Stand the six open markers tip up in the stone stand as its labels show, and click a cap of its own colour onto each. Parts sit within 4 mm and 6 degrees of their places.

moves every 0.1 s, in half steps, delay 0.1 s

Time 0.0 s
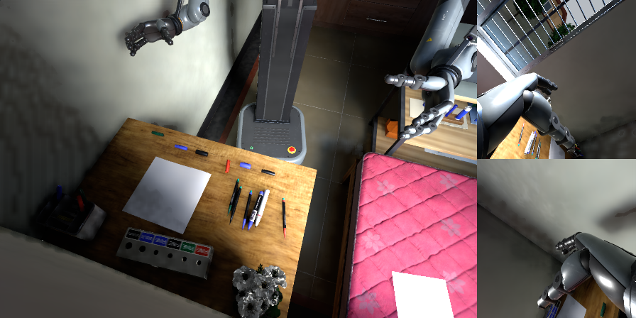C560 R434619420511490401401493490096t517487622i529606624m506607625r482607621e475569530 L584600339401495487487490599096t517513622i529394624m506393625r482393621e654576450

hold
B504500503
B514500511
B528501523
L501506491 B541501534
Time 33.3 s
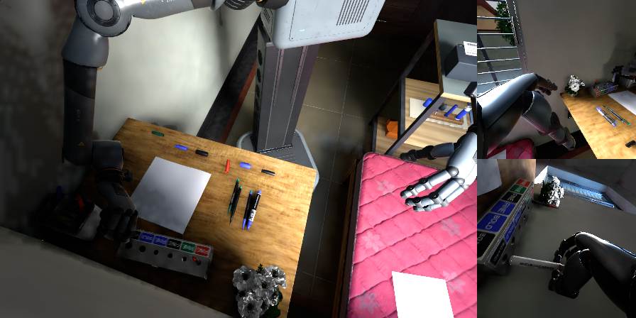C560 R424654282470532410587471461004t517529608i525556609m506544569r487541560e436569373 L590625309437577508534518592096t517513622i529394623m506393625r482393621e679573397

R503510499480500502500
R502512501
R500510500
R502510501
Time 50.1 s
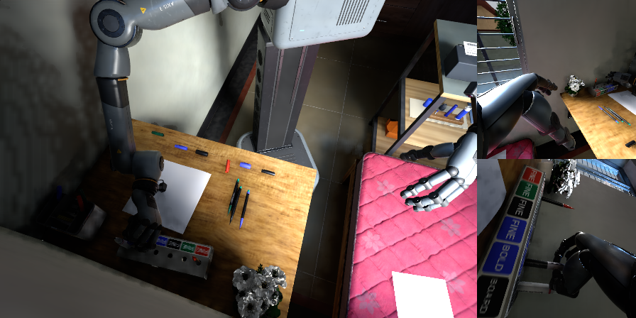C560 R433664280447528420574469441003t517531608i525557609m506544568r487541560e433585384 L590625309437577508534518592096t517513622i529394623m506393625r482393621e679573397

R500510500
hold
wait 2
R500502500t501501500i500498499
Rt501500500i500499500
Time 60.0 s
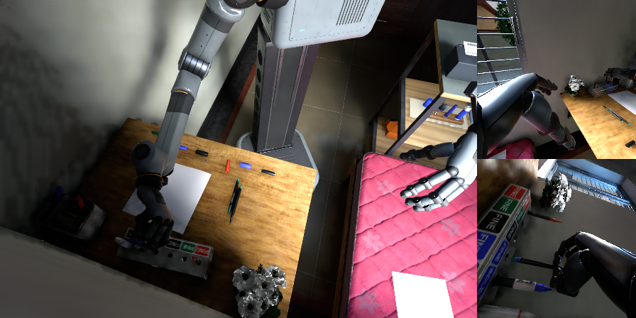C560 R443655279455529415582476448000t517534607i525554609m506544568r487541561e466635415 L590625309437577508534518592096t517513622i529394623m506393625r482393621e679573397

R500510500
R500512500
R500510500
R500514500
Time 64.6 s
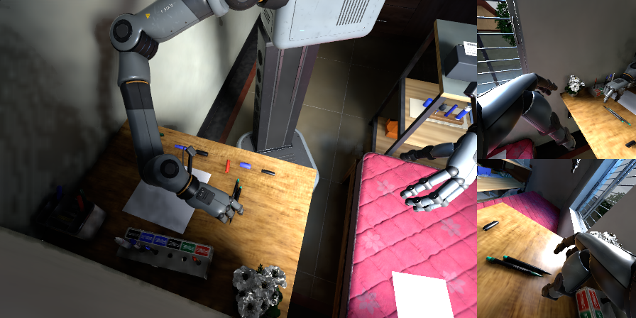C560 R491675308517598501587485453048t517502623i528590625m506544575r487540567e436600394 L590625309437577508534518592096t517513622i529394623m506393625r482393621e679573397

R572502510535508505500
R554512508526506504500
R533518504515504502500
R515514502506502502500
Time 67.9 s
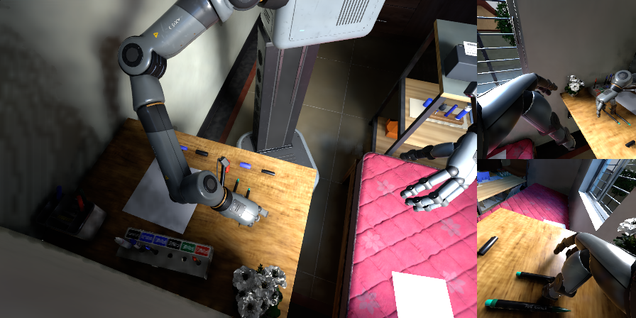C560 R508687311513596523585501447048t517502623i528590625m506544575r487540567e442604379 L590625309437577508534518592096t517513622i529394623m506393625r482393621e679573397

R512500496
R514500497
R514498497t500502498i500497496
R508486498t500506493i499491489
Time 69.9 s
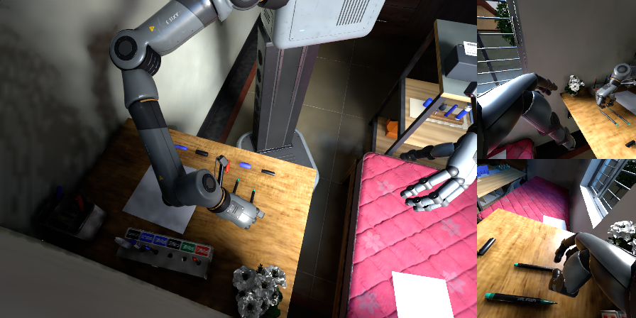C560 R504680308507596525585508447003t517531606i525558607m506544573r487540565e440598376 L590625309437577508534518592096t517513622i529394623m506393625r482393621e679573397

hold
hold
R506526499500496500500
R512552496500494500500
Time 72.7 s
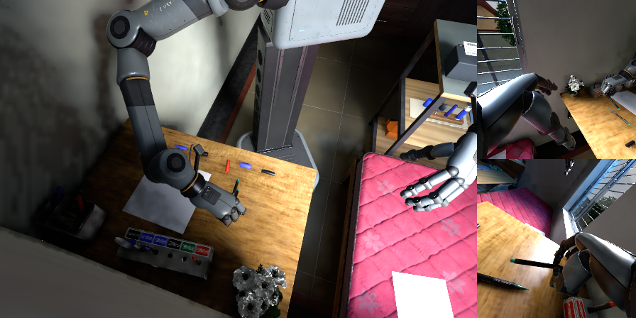C560 R492667302518597485585477452000t517535607i525555609m506544568r487541560e435598394 L590625309437577509534518592096t517513622i529394623m506393625r482393621e679573397

R437464476465502504500r500501498
R440468476465504506500m500500498e512530545
R442470475465506511500
R447474476467506515500
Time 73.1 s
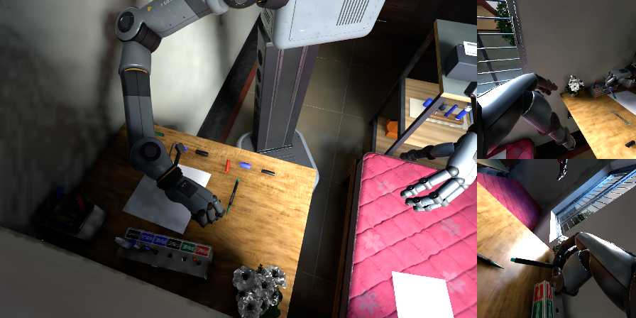C560 R478659296514590459584468457000t517535608i525555609m506544566r487542558e436602405 L590625309437577508534518592096t517513622i529394623m506393625r482393621e679573397

R453478477469508516500
R457482478469510518500t500503498
R463486479469512518500t500502499i500497499m500500501r500499501
R466488479470512517500m500500502r500499502
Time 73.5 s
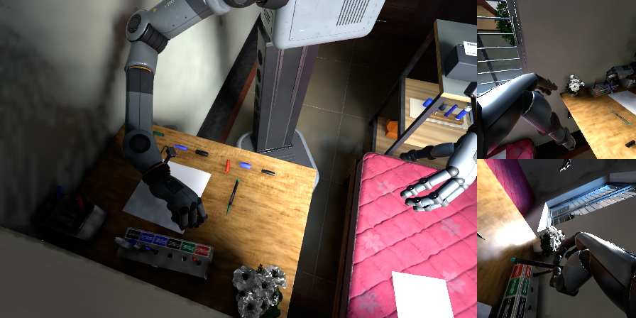C560 R468654290500578438586468460000t517535608i525555609m506544565r487542558e438607411 L590625309437577508534518592096t517513622i529394623m506393625r482393621e679573397

R470490481470514517500m500500503
R472492480470514517500
R474496481472514518500
R475500479472516518500
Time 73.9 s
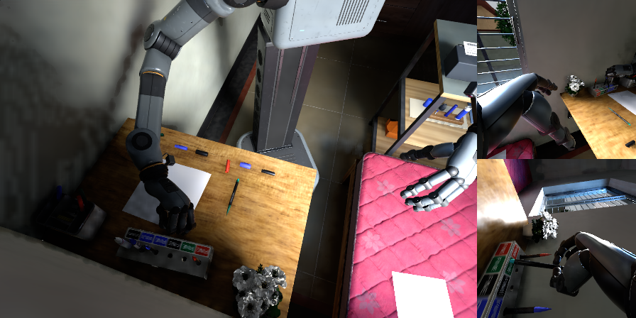C560 R460652285484562423586470458000t517535608i525554609m506544568r487541560e445617416 L590625309437577508534518592096t517513622i529394623m506393625r482393621e679573397

R477502481470516517500
R480504480470516517500
R483510478475514517500
R486516477481510514500
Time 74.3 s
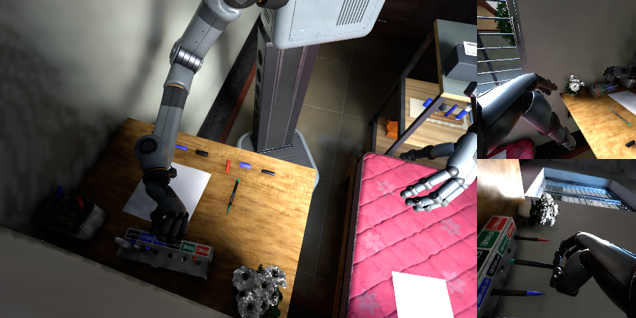C560 R455652280468541414584471455000t517535608i525554609m506544568r487541560e460631417 L590625309437577508534518592096t517513622i529394623m506393625r482393621e679573397

R488518481487508509500
R493512489
hold
hold
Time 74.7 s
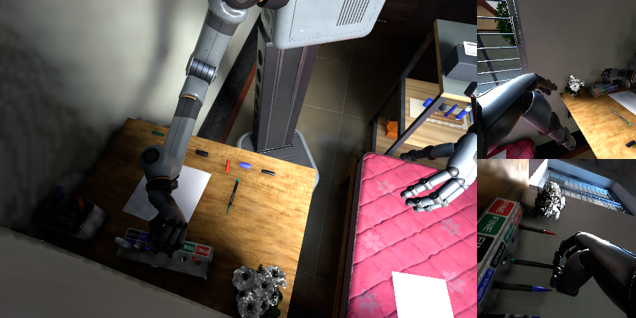C560 R453654276463532413584472453000t517535608i525554609m506544568r487541560e472638412 L591625309437577508534518592096t517513622i529394623m506393625r482393621e679573397

hold
hold
hold
R501502503491500499500
R501506506484500499500
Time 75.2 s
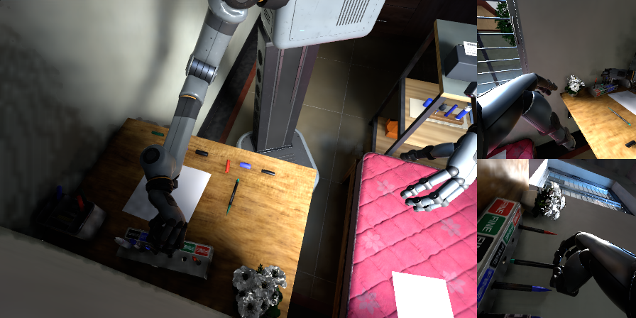C560 R453654276462532413584472453000t517535608i525554609m506544568r487541560e471638412 L590625309437577508534518592096t517513622i529394623m506393625r482393621e679573397

R502506504
R500506500
R498508499
R500510500
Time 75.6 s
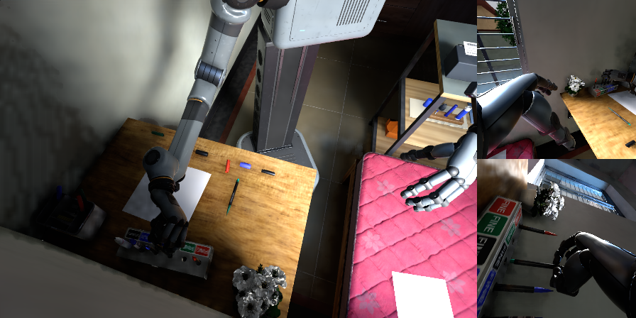C560 R453655277463526411584468456000t517535608i525554609m506544568r487541560e478641411 L591625309437577508534518592096t517513622i529394623m506393625r482393621e679573397

R500512500
R500518500
R500524500
R500528500
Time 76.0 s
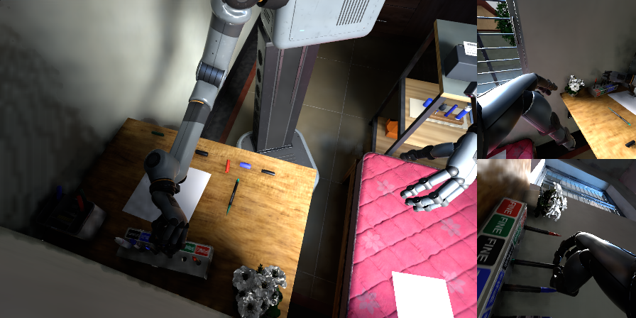C560 R453658277463526411584468455000t517535608i525554609m506544568r487541560e479641410 L590625309437577508534518592096t517513622i529394623m506393625r482393621e679573397

R499528502
R500524500
R502518501
R500510500
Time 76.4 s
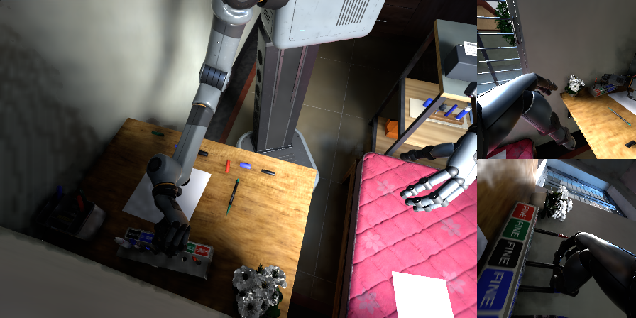C560 R453664277463526411584468456000t517535608i525554609m506544568r487541560e482642408 L590625309437577508534518592096t517513622i529394623m506393625r482393621e679573397

R500504500
hold
hold
R500502500t501501500i500499499
Rt501500500i500499500
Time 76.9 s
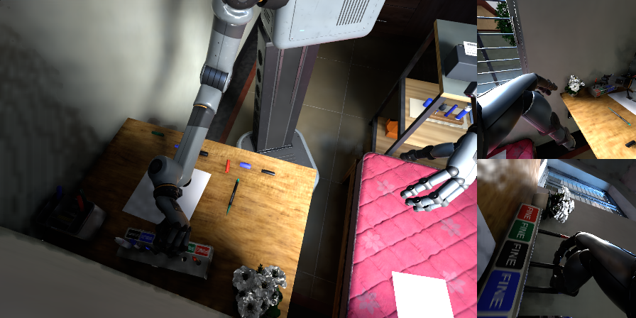C560 R453666277463526411584468455000t517535608i525554609m506544568r487541560e483642408 L590625309437577508534518592096t517513622i529394623m506393625r482393621e679573397

R501500503t500499500i500501500
R503500507t500498500i500502500
R509496520t499497500i500503500
R515492533t500495500i501507500m500500501r500500501
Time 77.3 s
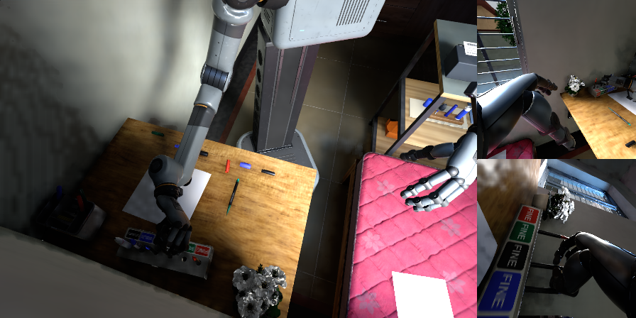C560 R453666278463526411584468455000t517533608i525556609m506544568r487541560e483642408 L590625309437577508534518592096t517513622i529394623m506393625r482393621e679573397

R515490536504494498500t500497500m500500504r500499504
R516488531510486495500m500500505r500499505e452480543
R517492525519478493500e424468535
R521498523523474491500t500499500i500502500m500500503r500500503e417460523
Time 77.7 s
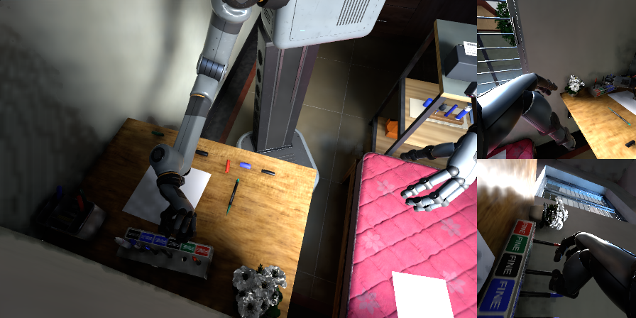C560 R457664285469532410586469459007t517530608i525562609m506544573r487540564e479640417 L591625309437577508534518592096t517513622i529394623m506393625r482393621e679573397

R522502521525474490500
R525504521529476492500
R527506517531480492500
R527506517533482490500
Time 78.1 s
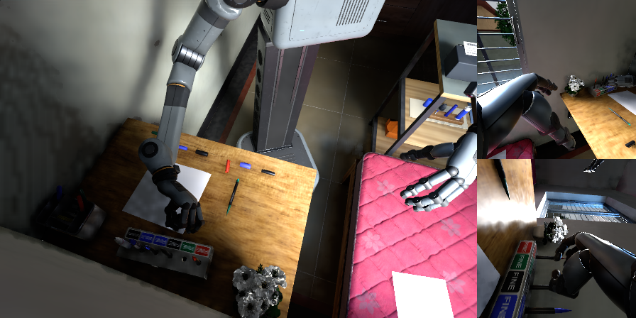C560 R463665290488552415590470469008t517529608i525564609m506544575r487541566e461631420 L590625309437577508534518592096t517513622i529394623m506393625r482393621e679573397

R528506515534486488500
R528508515535492489500
R527506517535496489500
R529504518536498488500
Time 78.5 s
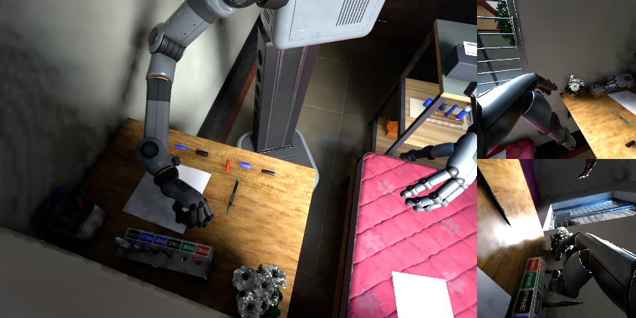C560 R470667294499573431591471469008t517529608i525564609m506544575r487541566e448619417 L590625309437577508534518592096t517513622i529394623m506393625r482393621e679573397

R527504517536502488500
R524506518536504488500
R526506519536506488500
R528506520536506488500e479460470
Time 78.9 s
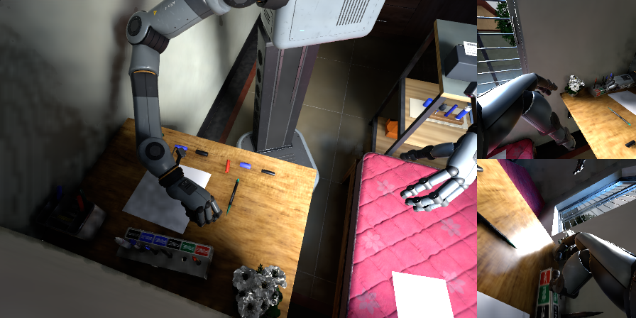C560 R476669299505588454587473459008t517529608i525564609m506544575r487541566e439608411 L590625309437577508534518592096t517513622i529394623m506393625r482393621e679573397

R528506523535506489500
R527506524535506489500
R528506527536504492500
R531506529536502495500
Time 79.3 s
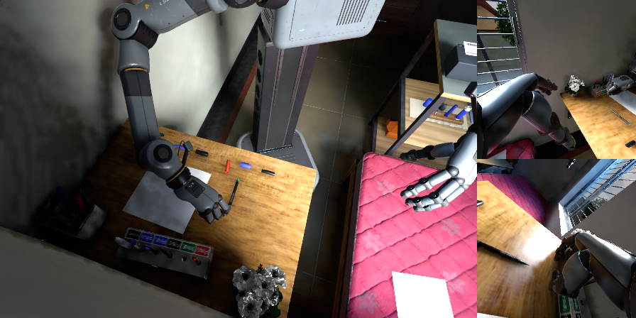C560 R482671305511597479583480449008t517529608i525564609m506544575r487541566e434599404 L590625309437577508534518592096t517513622i529394623m506393625r482393621e679573397

R533508530540502497500
R532512532539500499500
R531518534538498503500
R529524533535496505500
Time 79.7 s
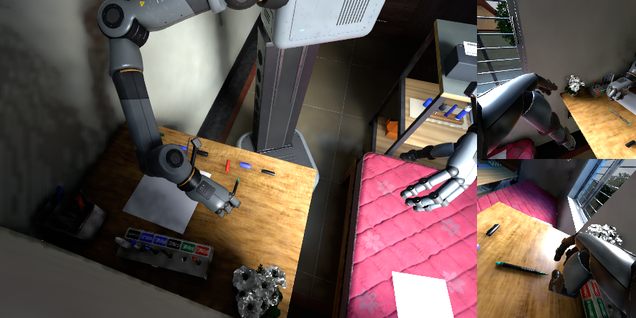C560 R489674313511599508583495444008t517529608i525564609m506544575r487541566e433591394 L590625309437577508534518592096t517513622i529394623m506393625r482393621e679573397

R519528522526498504500
R513530513517498503500
R506520506
hold
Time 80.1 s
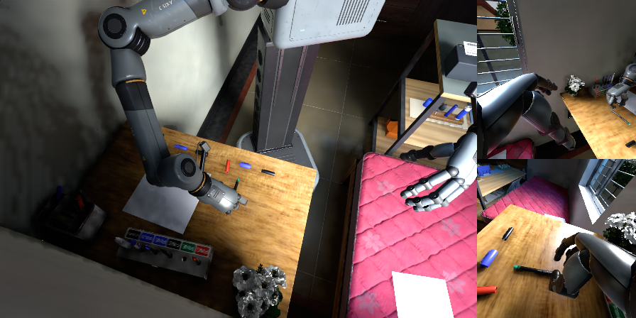C560 R493680318507597525584508446008t517529608i525564609m506544575r487541566e434591387 L590625309437577508534518592096t517513622i529394623m506393625r482393621e679573397

hold
hold
hold
R501526498500498500500
R500552496
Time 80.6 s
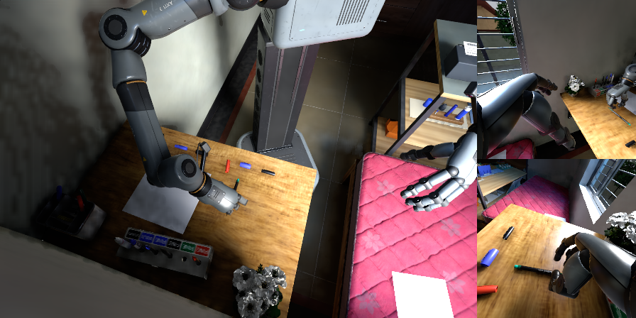C560 R493680318507597525584508446008t517529608i525564609m506544575r487541566e435592386 L590625309437577508534518592096t517513622i529394623m506393625r482393621e679573397

R499550497500498500500
R499532497t500504500i499497500
R500520500t500506500i499495500
R502512501i499494500
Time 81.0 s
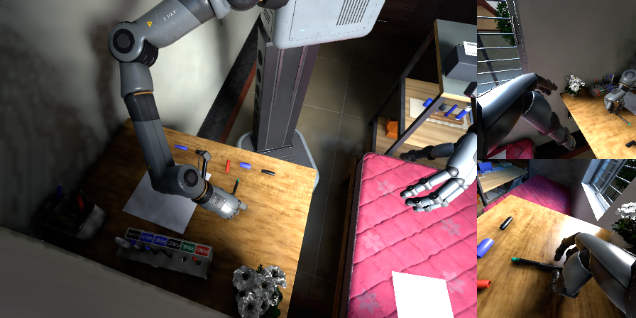C560 R493690318507596525585508447008t517530608i525563609m506544575r487541566e438599385 L590625309437577508534518592096t517513622i529394623m506393625r482393621e679573397

R500506500i499494500
Ri499495500
Rt500501500i499495500
Rt500498499i500499499
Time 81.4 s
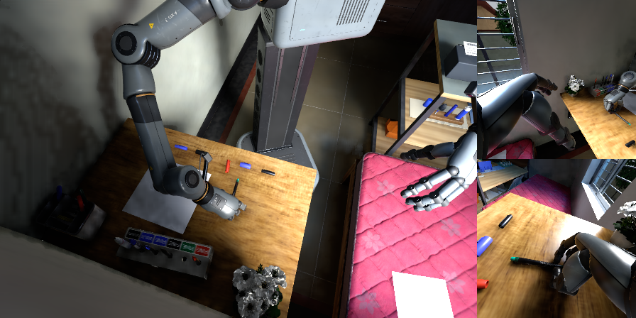C560 R493691318507597525585507447000t517535608i525556609m506544575r487541566e438600385 L591625309437577508534518592096t517513622i529394623m506393625r482393621e679573397

Rt501501498i500498498m500500498r500500498
Rm500500497r500500497
R499502502t501504499i500497499
R499494502m500500497r500500497
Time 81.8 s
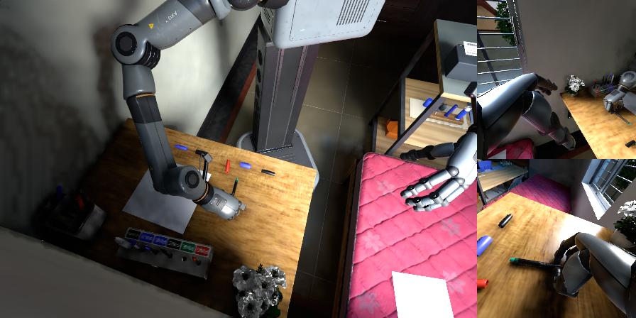C560 R493691318507597525585507447000t517534606i525555608m506544573r487541565e438600385 L591625309437577508534518592096t517513622i529394623m506393625r482393621e679573397

R499486502t500503500m500500497r500500497
R500478500m500500497
R500472500i500498500m500500497r500500497
R497460498493500500500t501502500r500501498
